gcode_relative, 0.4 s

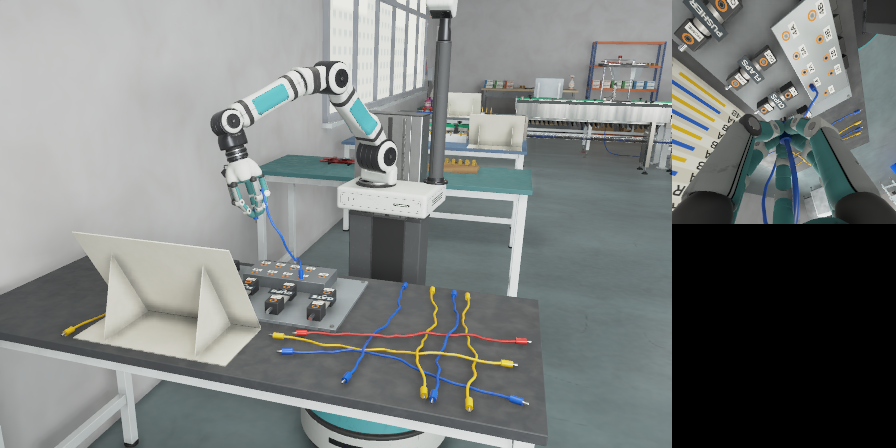R 638 -142 1080, -4 29 -96, -17 94 29, 9, tips 0 -13 145, 13 -4 147, 8 11 146, -8 9 146, -11 -4 146. Base. Camera 1922 688 1499, -87 -40 -29, -42 91 1

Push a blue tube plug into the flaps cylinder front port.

G91 G1 X5.6 Y-27.3 Z-76.6 A1.7 B0.0 C1.8 S13.0
M100 (thumb) 0.0 5.4 -4.4
M100 (index) -5.4 1.4 -6.8
M100 (middle) -3.9 -4.1 -6.4
M100 (ring) 4.1 -4.1 -6.5
M100 (little) 5.1 2.5 -6.0
